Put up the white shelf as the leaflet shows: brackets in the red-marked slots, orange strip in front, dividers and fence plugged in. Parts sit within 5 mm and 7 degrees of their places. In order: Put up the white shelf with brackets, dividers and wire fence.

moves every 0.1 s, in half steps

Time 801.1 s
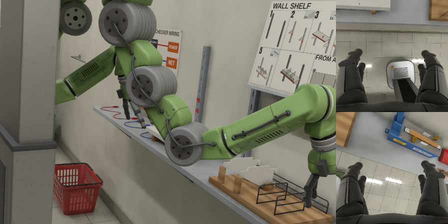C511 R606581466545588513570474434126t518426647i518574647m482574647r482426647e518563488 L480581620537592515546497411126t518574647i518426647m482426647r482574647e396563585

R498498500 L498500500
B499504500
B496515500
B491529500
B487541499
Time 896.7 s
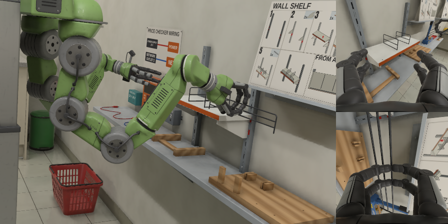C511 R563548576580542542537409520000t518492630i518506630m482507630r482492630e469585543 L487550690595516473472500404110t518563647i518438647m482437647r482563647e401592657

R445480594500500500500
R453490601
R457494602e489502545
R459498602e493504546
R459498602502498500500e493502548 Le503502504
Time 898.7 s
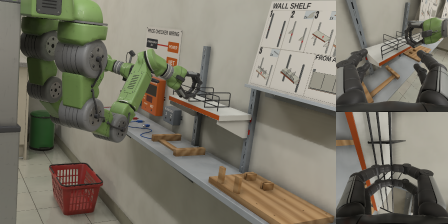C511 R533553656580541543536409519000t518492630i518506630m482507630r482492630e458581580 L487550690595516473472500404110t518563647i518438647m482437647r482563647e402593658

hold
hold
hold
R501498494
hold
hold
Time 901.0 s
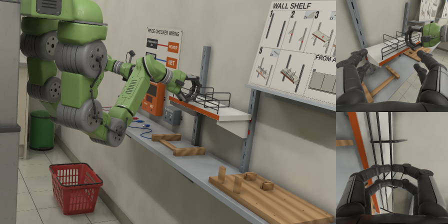C511 R533556656582537544533407517000t518492630i518506630m482507630r482492630e456584577 L487550691595516473472500404110t518563647i518438647m482437647r482563647e402593658

hold
hold
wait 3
R500504498e496494493 Le496490493
R500510498
R497514496500500498500
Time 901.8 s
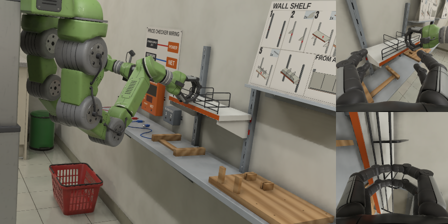C511 R533557656582537544533407517000t518492630i518506630m482507630r482492630e456583575 L487550691595516473472500404110t518563647i518438647m482437647r482563647e401591657

R497514496
R500504498
hold
R499500496
hold
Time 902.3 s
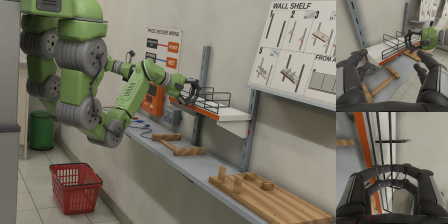C511 R533559656582536544532407517000t518492630i518507630m482507630r482492630e455584574 L487550691595516473472500404110t518563647i518438647m482437647r482563647e401592657

Rt500507495i500489493m500490494r500511494
Rt500503498i500496498m500496498r500504498
Rt500499500i500501500m500501500r500499500
Rt500498500
Rt500497500i500502500m500502500r500497500
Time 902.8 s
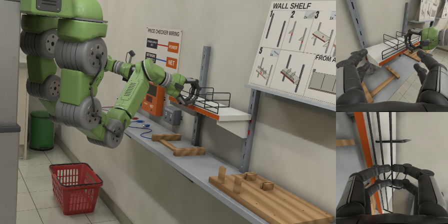C511 R533559656582536544532407517000t518491630i518507631m482508630r482492630e455585574 L487550691595516473472500404110t518563647i518438647m482437647r482563647e401592657

Rt500497500i500503500m500503500r500497500
R500498498t500495500i500508500m500506500r500494500
Rt500490500i500512500m500511500r500489500
Rt500486501i500516500m500516500r500485500
Rt500487502i500513500m500514501r500487500
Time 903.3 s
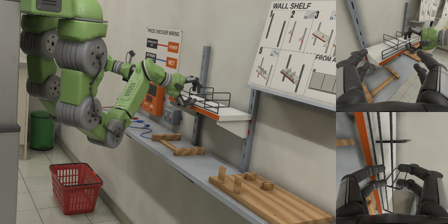C511 R533559656582536544532407517029t518477631i518522631m482521630r482478630e455585574 L487550691595516473472500404110t518563647i518438647m482437647r482563647e401592657

hold
hold
Rt500499500m500502500
Rt500500499
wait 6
R497496496
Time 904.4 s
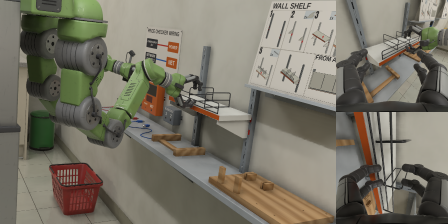C511 R533559656582536544532407517040t518472631i518528631m482528631r482472630e455585574 L487550691595516473472500404110t518563647i518438647m482437647r482563647e401592657

R486492489
R472486481
R457474470499500504500
R451460459496500509500
R457446449489502518500
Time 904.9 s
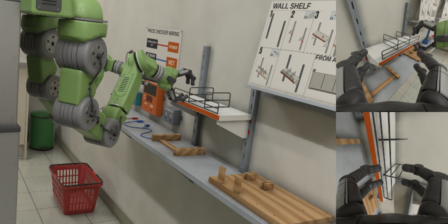C511 R524552649580541544536409519040t518472631i518528631m482528631r482472630e452584573 L487550690595516472472500404110t518563647i518438647m482437647r482563647e401592657

R469436447485502525500
R480442453487502525500
R487456464490502520500
R494474479494500511500
hold
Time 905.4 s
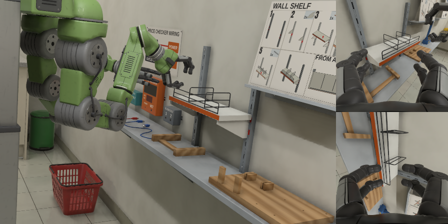C511 R519541640573557539550418527040t518472631i518528631m482528631r482472630e456571579 L487550691595516473472500404110t518563647i518438647m482437647r482563647e401592657

hold
hold
hold
hold
hold
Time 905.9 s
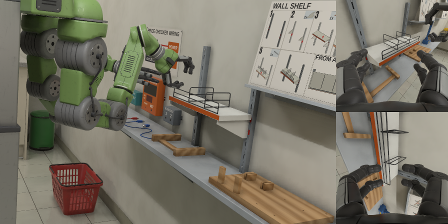C511 R519541640572557539550418527040t518472631i518528631m482528631r482472630e456571579 L487550691595516473472500404110t518563647i518438647m482437647r482563647e401592657

hold
hold
hold
hold
hold
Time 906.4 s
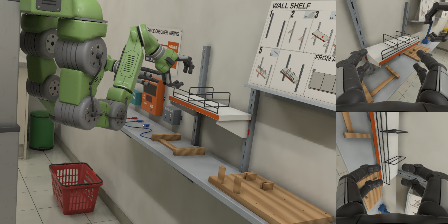C511 R519541640572557539550418527040t518472631i518528631m482528631r482472630e456571579 L487550691595516473472500404110t518563647i518438647m482437647r482563647e401592657

done
